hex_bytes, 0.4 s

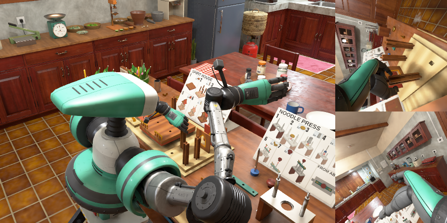R 318 389 850, 52 20 83, 84 -29 -45, 96, tips 15 -12 123, 21 106 124, 4 106 125, -13 107 122, -28 104 102. L 80 837 1235, 48 79 37, -61 0 79, 22, tips 15 -21 124, 15 -73 126, 6 -44 74, -10 -40 66, -22 -39 60. Base. Camera 986, 0 51 86, 100 0 0

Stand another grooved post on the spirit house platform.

800800800800800800000800800800800800800800800800800800800800800800821805820800800800C89800800800801811801800800800800800800800800800800800800
